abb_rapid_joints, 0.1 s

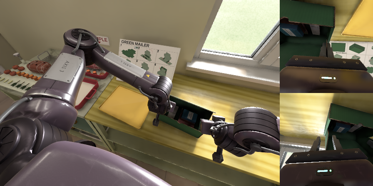R joints 103 40 -111 130 -70 -43 159, 481 -119 1004, 68 3 -74, -24 95 -18, 40. L joints 98 33 -113 120 -65 -45 174, 512 102 971, 67 0 -74, -3 100 -2, 2. Torso joints 766. Base. Head 30 49. Camera 123 38 1475, 57 33 -75, 50 -87 0
T_ROB_R: MoveAbsJ [103.0,39.7,-111.3,129.7,-69.8,-43.0,158.5], vmax, fine, tool0;
T_ROB_R: g_MoveTo 40.1;
T_ROB_L: MoveAbsJ [98.4,33.3,-113.1,119.5,-65.4,-45.0,174.0], vmax, fine, tool0;
T_ROB_L: g_MoveTo 2.1;
Set_torso [766.5];
Set_base [0.0,0.0,0.0];
Set_head [29.9,48.8];

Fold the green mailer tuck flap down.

T_ROB_R: MoveAbsJ [103.8,50.5,-113.7,134.8,-58.3,-45.7,137.9], vmax, fine, tool0;
T_ROB_L: MoveAbsJ [98.4,33.6,-113.2,119.3,-64.9,-44.5,173.4], vmax, fine, tool0;
T_ROB_L: g_MoveTo 0.0;
Set_base [0.1,-0.1,0.0];
Set_head [29.8,48.8];
